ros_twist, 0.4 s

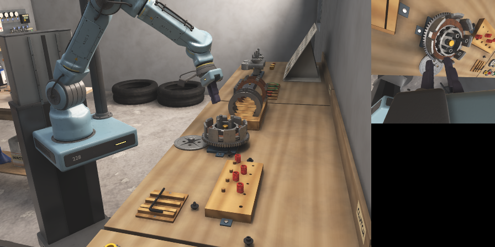R 516 325 128, 44 -7 -89, 83 -34 44, 20. Base. Camera 1305 -438 460, -73 59 -35, 64 77 -5

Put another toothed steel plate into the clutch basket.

twist: {linear: {x: -0.019, y: 0.088, z: 0.063}, angular: {x: 0.47, y: 0.15, z: -0.50}}
gripper: {position: 0.014}
cmd_vel: {linear: {x: 0.000, y: 0.000}, angular: {z: 0.000}}
